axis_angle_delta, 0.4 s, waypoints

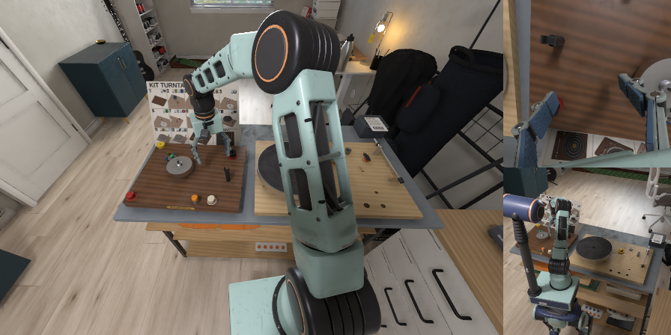R 545 200 122, 0 0 -100, -25 97 0, 101. Base. Camera -2 124 641, 66 -9 -74, -14 -99 0

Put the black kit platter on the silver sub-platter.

position: 4.6 -13.6 0.0; rotation: 0.01 0.01 -1.00 9.3
